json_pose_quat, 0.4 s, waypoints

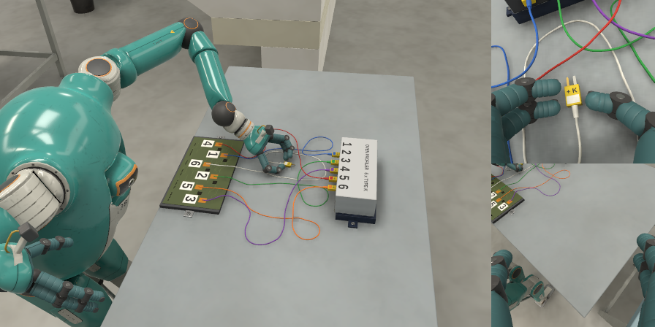R 186 -404 268, 63 43 -64, 54 -84 -3, 126, tips 0 -75 146, 12 74 147, -12 74 147. L 574 183 10, 74 -20 -64, -44 -86 -25, 23, tips 0 20 129, 12 -19 131, -12 -20 131. Base. Camera 508 -937 923, -4 78 -63, 100 1 -5
{"right": {"position": [0.186, -0.404, 0.268], "rotation": [0.133, -0.872, -0.248, -0.401], "gripper": 0.126, "thumb": [0.000, -0.075, 0.146], "index": [0.012, 0.074, 0.147], "middle": [-0.012, 0.074, 0.147]}, "left": {"position": [0.574, 0.183, 0.010], "rotation": [0.014, -0.866, 0.261, -0.426], "gripper": 0.023, "thumb": [0.000, 0.020, 0.129], "index": [0.012, -0.019, 0.131], "middle": [-0.012, -0.020, 0.131]}, "base": [0.000, 0.000, 0.000]}

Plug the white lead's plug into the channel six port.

{"right": {"position": [0.187, -0.404, 0.268]}, "left": {"position": [0.574, 0.184, 0.008], "rotation": [0.018, -0.866, 0.263, -0.425], "gripper": 0.017, "thumb": [0.000, 0.015, 0.130], "index": [0.012, -0.014, 0.131], "middle": [-0.012, -0.014, 0.131]}}
